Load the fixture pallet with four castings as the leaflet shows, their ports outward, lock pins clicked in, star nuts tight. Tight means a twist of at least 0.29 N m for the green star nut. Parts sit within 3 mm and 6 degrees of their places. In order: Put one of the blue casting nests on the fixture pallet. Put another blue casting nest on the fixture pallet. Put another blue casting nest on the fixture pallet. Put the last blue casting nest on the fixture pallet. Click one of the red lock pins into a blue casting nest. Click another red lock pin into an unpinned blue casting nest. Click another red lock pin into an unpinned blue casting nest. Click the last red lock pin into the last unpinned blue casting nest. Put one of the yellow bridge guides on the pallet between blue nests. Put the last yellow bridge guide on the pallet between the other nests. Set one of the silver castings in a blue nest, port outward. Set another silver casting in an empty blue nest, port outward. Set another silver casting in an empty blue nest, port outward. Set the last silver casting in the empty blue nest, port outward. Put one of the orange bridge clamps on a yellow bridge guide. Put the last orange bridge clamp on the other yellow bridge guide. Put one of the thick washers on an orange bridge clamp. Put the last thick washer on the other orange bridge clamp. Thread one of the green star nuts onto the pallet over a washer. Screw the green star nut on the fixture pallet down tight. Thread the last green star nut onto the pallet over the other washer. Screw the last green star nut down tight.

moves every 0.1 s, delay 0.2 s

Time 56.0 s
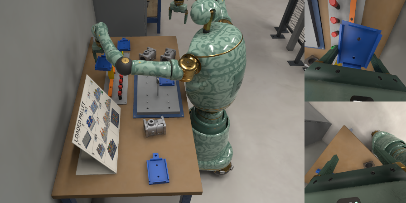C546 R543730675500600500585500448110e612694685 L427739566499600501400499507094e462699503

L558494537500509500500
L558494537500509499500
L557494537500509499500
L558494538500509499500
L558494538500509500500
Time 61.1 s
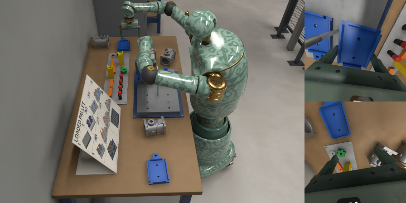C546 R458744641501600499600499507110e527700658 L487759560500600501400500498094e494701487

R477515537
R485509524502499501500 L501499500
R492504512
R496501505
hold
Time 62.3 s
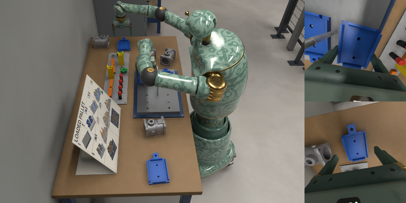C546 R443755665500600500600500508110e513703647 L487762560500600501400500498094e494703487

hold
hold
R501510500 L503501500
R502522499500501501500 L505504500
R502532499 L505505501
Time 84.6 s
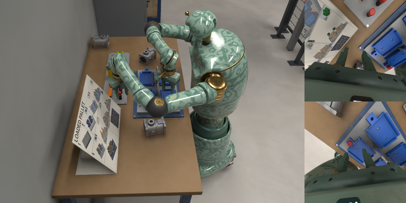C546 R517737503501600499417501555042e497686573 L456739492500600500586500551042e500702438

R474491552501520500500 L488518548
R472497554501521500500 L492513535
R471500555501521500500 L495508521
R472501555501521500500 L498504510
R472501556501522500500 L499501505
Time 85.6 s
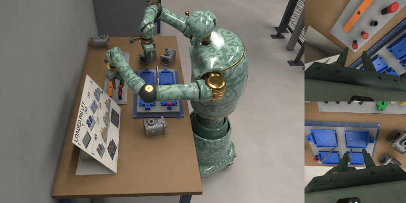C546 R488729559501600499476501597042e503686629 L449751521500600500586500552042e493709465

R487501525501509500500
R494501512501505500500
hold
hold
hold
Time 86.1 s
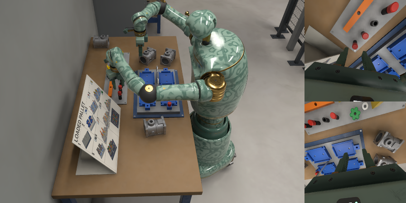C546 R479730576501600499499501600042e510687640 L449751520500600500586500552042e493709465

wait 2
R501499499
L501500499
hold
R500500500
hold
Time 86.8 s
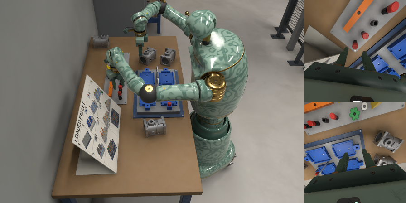C546 R479730576500600499499501600042e510687640 L449751520500600500586500552042e493709464

L500500500
L500506500500499500500
L501514500
L501522500
L500526499
L500522499
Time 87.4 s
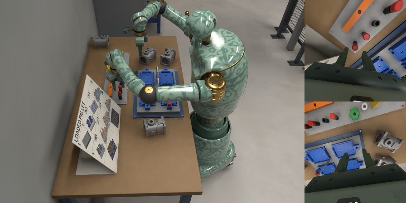C546 R479730576500600499499501600042e510687640 L449757520500600500585500552042e493713464

L500516500
L500508500500500501500
L501503500500500501460
L501501500500500500460
L501500500500500500476
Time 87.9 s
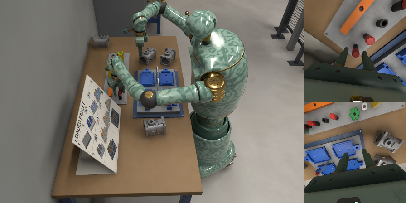C546 R479730576500600499499501600042e510687640 L448764520500600500585500552039e493718464

hold
hold
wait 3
R499500499 L500498500
R492505495 L500490500
R482512489 L501480500
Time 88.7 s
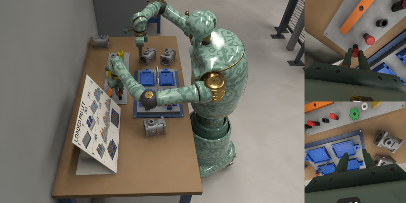C546 R479730576500600499499501600042e510687640 L448764520500600500585500552020e493718464

R467521482500499501500 L501469500
R456528475 L501461499
R450531472500499501500 L504459498
R451531473 L509463495
R463523480500499501500 L524476487
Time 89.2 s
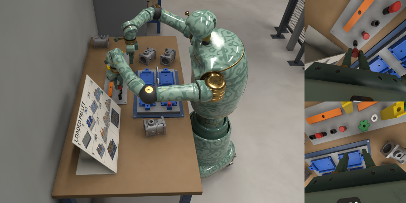C546 R460742566501600500498500600042e499693625 L449748520499600500585500552020e493707464

R477514487 L539489478
R488506493 L549496472
R495502496 L554500469
R498501499 L556503469
L554504470
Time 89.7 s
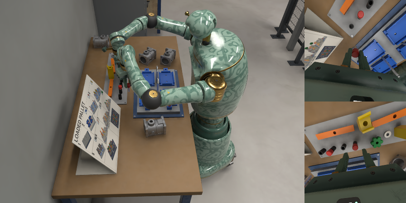C546 R448749559501600500498500600042e494697614 L466741510498600500585501552020e496702448

L546511474
L534517481
L519518490
L507515497
L502510500
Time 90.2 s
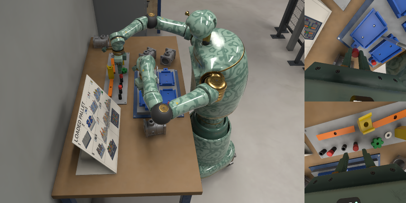C546 R447750559500600500498500600042e494697614 L489746496499600500585500552020e506703428

L501505500
L501503500
hold
L500500500
hold
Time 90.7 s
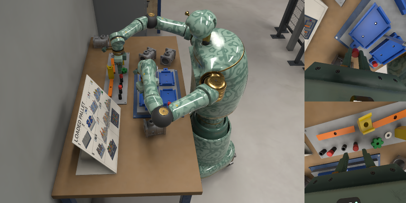C546 R447750559500600500498500600042e494697614 L490751496500600500585500552020e507707427

hold
R501506500 L500501499
R502514500 L500503499499500500500
R502521501 L500504499
R501525501 L500505500
R501522500 L501506500
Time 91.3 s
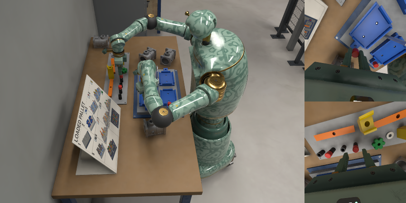C546 R447755559500600500498500600042e494700614 L490752496500600499585500552020e507708427

R501515500 L501505500
R501508500500500501500 L501503500
hold
hold
hold
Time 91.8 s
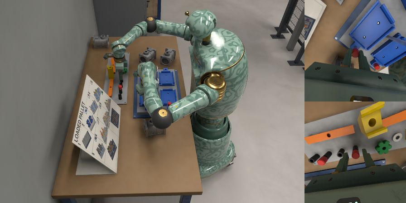C546 R448763559500600500498500600042e494704615 L490754496500600499585500552020e507710426

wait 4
R501499501500500500460 L500505500
R501499501500500500460 L500511500
R500500500500500500469 L501515500
L500516500
L500518500
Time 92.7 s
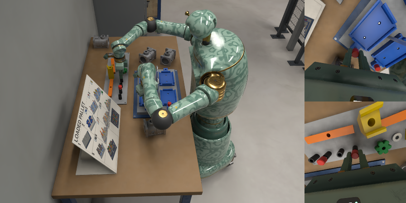C546 R448763560500600500498500600021e494704615 L490757496500600499585500552020e507712426

L500518500
L500513500
hold
R500500500
hold
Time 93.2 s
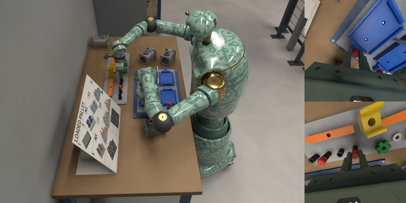C546 R448763560500600500498500600020e494704615 L490763496500600499585500552020e508716426

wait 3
R499501500
hold
hold
L500502500
L500498500
hold
hold
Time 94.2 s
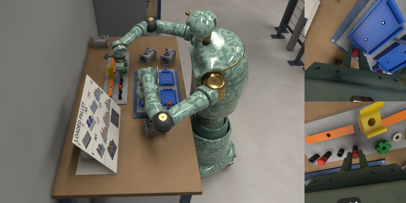C546 R448763560500600500498500600020e494704615 L490763496500600499585500552020e507716426

hold
R500490500 L500498500500499500514
R500477500
R500464500
R501457501 L501497500
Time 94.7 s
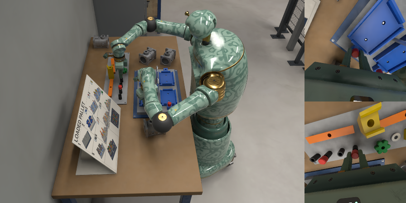C546 R447758560500600500498500600020e494702615 L490762496500600500585500553034e508716426

R507458503501501500500 L501488500
R517466507501503500500e507484512 L499477502
R536481515500507500500 L492468509500499500500
R552494522499510499500 L482465518500497500508
R561501526499511499500 L468476530500494500500
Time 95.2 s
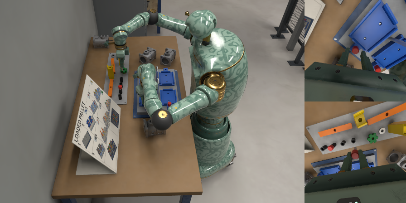C546 R453740562499600500501500600020e496692617 L489756496500600500585500553034e507712427

R563504526500511498500 L457491540500492500500
R555510523500510498500 L451501544500491500500
R544515518500509498500 L449505545500491501500
R527517510 L449507545500491502500
R511516504 L452507544501492502500
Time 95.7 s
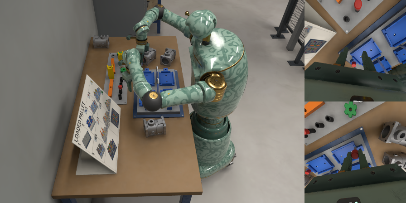C546 R485744575499600500522500598020e509697643 L465748518501600499576500565042e495704453

R503512501 L465506532501494501500
R502507500 L478504520501496501500
R502503499 L489502510501498502500
L495501504500499502500
hold
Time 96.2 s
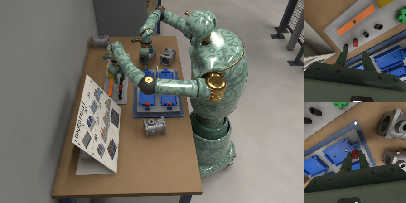C546 R487749576500600500523500597020e510700644 L449750533501600500569500572042e492706476

R500500500
L500500500
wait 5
R502499500
hold
hold
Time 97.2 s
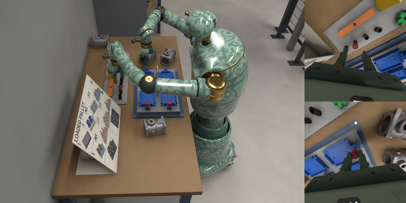C546 R487750576500600500523500597020e510701644 L448750533500600500569500573042e492706477

hold
R501500500 L501507500
R502501500499501500500 L501515499
R502504500 L501523499501500500500
R501505500 L501526500
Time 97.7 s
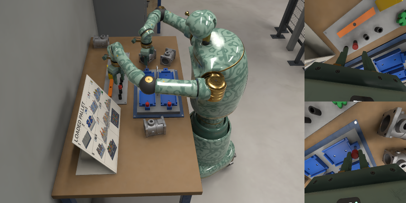C546 R488750576500600500523500597020e510701644 L448753533500600500569500573042e492707477

R501505500 L501522500
R501505500 L501516500
R501503500 L501509500
hold
L500500500
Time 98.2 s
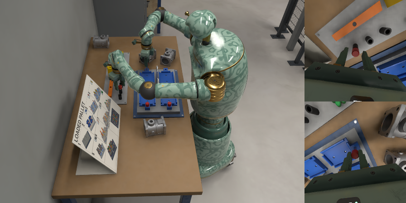C546 R488753576500600499524501597020e511703645 L448764533500600500569500573042e493715476

hold
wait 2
R501506500 L501499500500500500460
R501512500 L501499500500500500460
R501515500 L501500500500500500472
R501516500
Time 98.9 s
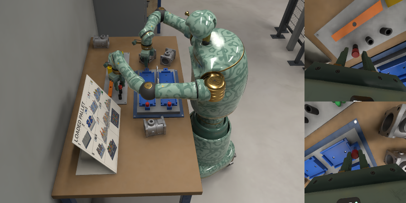C546 R488754576500600499524501597020e511703645 L448764533500600501569500573028e493715476

R501517500
R501517500
R501513500
hold
hold
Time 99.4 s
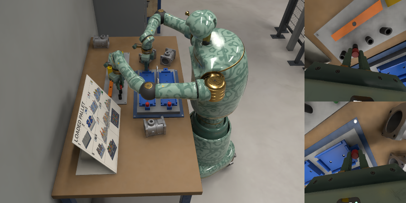C546 R488761576499600499524501597020e511707645 L448764533500600501569500573020e493715476

hold
hold
R501506500
R501508500
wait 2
R501503500
R501498500
R501497500
hold
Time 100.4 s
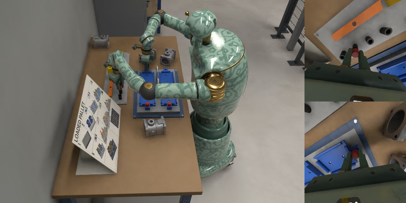C546 R488761576500600499524501597020e511707645 L448764533500600501569500573020e493715476

hold
R501497499500500500514 L500489499
L500477499
L501464500
R501498500 L502458500
R501490501 L505455501
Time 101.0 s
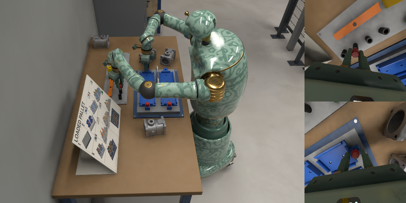C546 R488761576500600499524501597034e510707645 L448760533500600501569500573020e492713476

R499479502 L512456503
R493468510 L530463507500499500500
R485463521501501500520 L548471511500498500500
R475469535 L559476514499498499500e505472489
R467479546501502500500 L563478515499498498500e507469494
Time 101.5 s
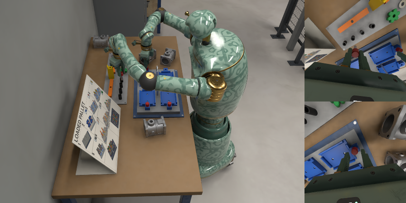C546 R487752578500600499524501597034e512703646 L454737535499600501568500573020e493698474

R464486552 L563479515500498498500e508470497
R465488549501502500500 L562480515500498499500
R474491537 L563483515500498499500
R483494525501501501500 L563487515500498499500
R491497513 L559496513500498499500
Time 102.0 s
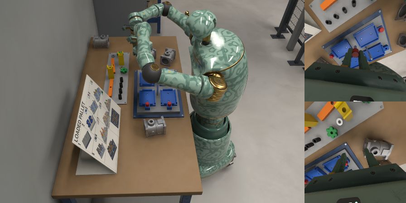C546 R470741601501600499527501596054e520696653 L487725542499600500565500576020e497682471

L552507512500498499500
L542521510
L531533508500499499500
L520545505
L511551503
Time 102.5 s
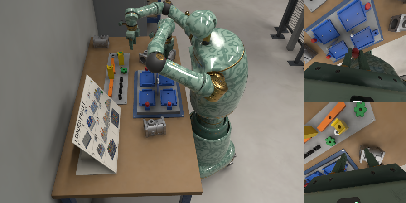C546 R465739608500600500527500596054e521695653 L517728550499600500563501578020e500677480

L505542501
L502528500
L501515500
hold
hold
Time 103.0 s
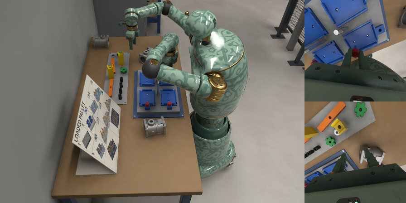C546 R465739608500600500527500596054e521695653 L522749551500600500563500578020e496689483

hold
hold
hold
L499499500
hold
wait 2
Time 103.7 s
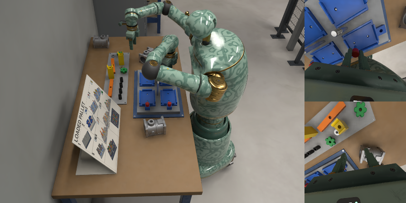C546 R465739608500600500527500596054e521695653 L521750551500600500563500578020e495689483

B500498503
B499492509
B497484517
L501500501 B495476525
B494469534
B494462541
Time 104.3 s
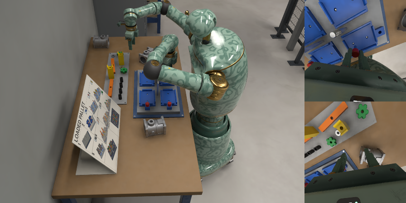C546 R463739608500600500524500597054e518695655 L521750553500600500560500580020e497689484

B494457546
B493454549
B493451552
B493451552
B493452551
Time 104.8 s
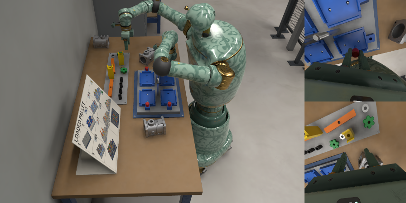C546 R454739607500600500505500600054e498695664 L521750564500600500544500590020e511689492

B493455548
B493459544
B494464538
B495471531
B497479522
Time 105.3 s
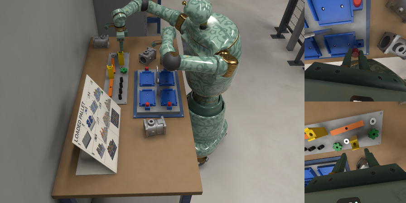C546 R446739605500600500489500599054e482695667 L519750573500600500529500596020e520689500

B498487513
hold
hold
hold
hold
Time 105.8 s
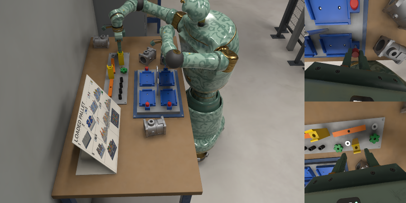C546 R443739605500600500483500599054e474695669 L518750577500600500523500597020e524689504

hold
hold
hold
R501500501 L501501501
R501500503 L502502501
L502501501
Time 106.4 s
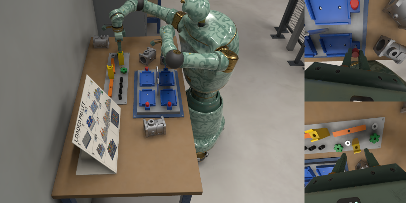C546 R443739604500600500484500599054e474695669 L518750576500600500523500597020e524689504

R501499501 L501500501
hold
L500500500
hold
L501500500
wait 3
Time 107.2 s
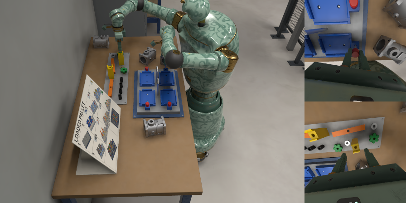C546 R443739605500600500484500599054e474695670 L519751577500600500523500597020e524690505

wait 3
L501499501
hold
hold
L500500500
R501504500 L500501500
R502512500 L501503500500500499500
R502521501 L502505500
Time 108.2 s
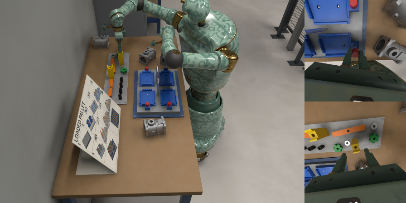C546 R443739605500600500484500599054e474695670 L519751577500600500523500597020e524690505

R501526501 L502506500
R501526500500500500500 L501506500
R501521500 L500505500
R501513500500500500500 L500504500
R501506500
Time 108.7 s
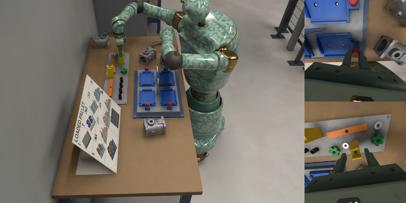C546 R444752605500600500484500599054e474701670 L519754577501600500523500597020e523692505

R500502500 L501500500
hold
hold
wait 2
R501499500500500500460 L501505500
R501499500500500500460 L501512500
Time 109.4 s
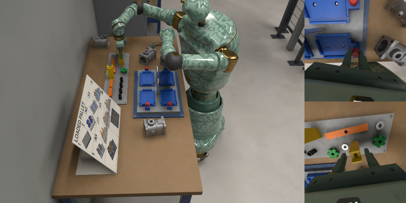C546 R444754605500600500484500599054e474702671 L519755577501600500523500597020e523693505

R500500500500500500460 L500516500
R500500500500500500490 L501517501
R500500500500500500490 L501517501
R500500500500500500490 L500517501
L500512500
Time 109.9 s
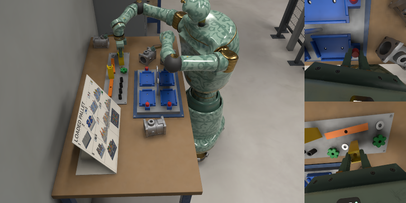C546 R444754605500600500484500599028e474702670 L519761577500600500523500597020e522698505

hold
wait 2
L501503501
L501499501
L501498501
hold
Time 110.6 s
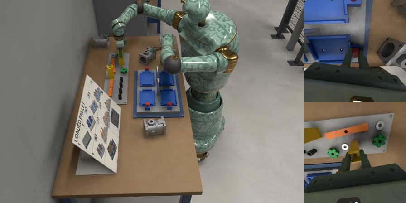C546 R444754605500600500484500599028e474702670 L519763577500600500523500597020e522699505

hold
L501498501500500500514
hold
hold
hold
